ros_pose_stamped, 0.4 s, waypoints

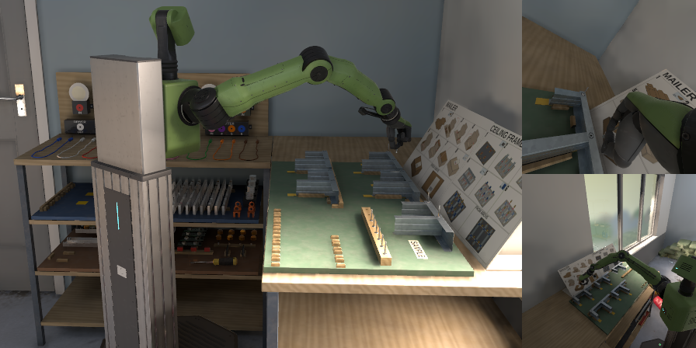R 636 -511 109, 12 -7 -99, 99 -1 12, 0, tips 18 38 106, 19 52 108, 7 44 66, -10 41 59. Base. Camera -1131 -1425 579, 72 63 -28, 66 -75 0
pose: {position: {x: 0.6355, y: -0.5108, z: 0.1085}, orientation: {x: 0.712, y: 0.699, z: 0.017, w: 0.068}}
gripper: {position: 0.0000}
thumb: {thumb_x: 0.0178, thumb_y: 0.0379, thumb_z: 0.1062}
index: {index_x: 0.0191, index_y: 0.0515, index_z: 0.1078}
middle: {middle_x: 0.0068, middle_y: 0.0438, middle_z: 0.0663}
ring: {ring_x: -0.0099, ring_y: 0.0413, ring_z: 0.0592}
base: {forward: 0.0000, left: 0.0000, turn_left: 0.000}

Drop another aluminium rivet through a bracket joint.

pose: {position: {x: 0.6373, y: -0.5070, z: 0.1063}, orientation: {x: 0.709, y: 0.702, z: 0.013, w: 0.067}}
thumb: {thumb_x: 0.0188, thumb_y: 0.0419, thumb_z: 0.1042}
index: {index_x: 0.0191, index_y: 0.0485, index_z: 0.1067}
middle: {middle_x: 0.0067, middle_y: 0.0438, middle_z: 0.0667}
ring: {ring_x: -0.0099, ring_y: 0.0408, ring_z: 0.0595}
